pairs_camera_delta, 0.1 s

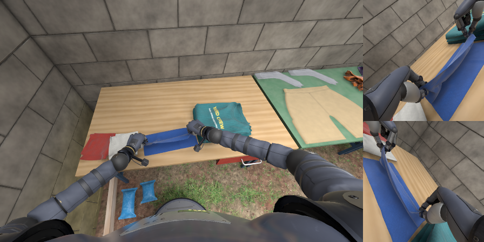R 50 66 830, -14 33 93, -68 -72 15, 0, tips 11 40 124, 17 50 125, 6 45 63, -10 43 56, -22 42 51. L -209 121 793, 8 23 97, -21 96 -21, 0, tips 15 -42 124, 24 -47 124, 6 -48 125, -10 -43 56, -22 -42 51. Base. Head -5 55. Camera 1597, 0 -57 -82

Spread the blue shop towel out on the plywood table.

R: position x=-3 y=-19 z=-1 rotation rx=-0.5 ry=+0.4 rz=+1.5 thumb thumb_x=+9 thumb_y=+34 thumb_z=-17 index index_x=+7 index_y=-33 index_z=-18 middle middle_x=+0 middle_y=-1 middle_z=+1 ring ring_x=+0 ring_y=+0 ring_z=+0 little little_x=+1 little_y=-1 little_z=+0 | L: position x=-4 y=-23 z=-1 thumb thumb_x=+5 thumb_y=-32 thumb_z=-17 index index_x=-6 index_y=+14 index_z=-7 middle middle_x=-2 middle_y=+16 middle_z=-9 ring ring_x=+0 ring_y=+0 ring_z=+0 little little_x=+0 little_y=+0 little_z=+0 | base forward=+0 left=+0 turn_left=+0.0 | head pan=+0.1 tilt=+0.0
